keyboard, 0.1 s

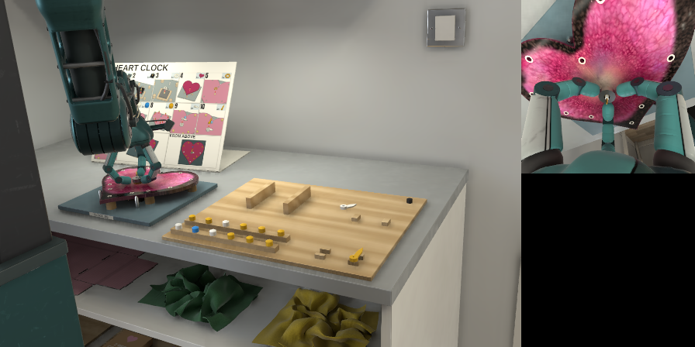R -311 411 1222, 0 100 0, -5 0 -100, 28, tips 0 -23 137, 19 11 137, -20 11 137. Base. Camera 1314, -2 32 95, 100 7 0

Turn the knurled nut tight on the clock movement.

> x10 thumb 0 2 0 index -2 -1 0 middle 2 -1 0
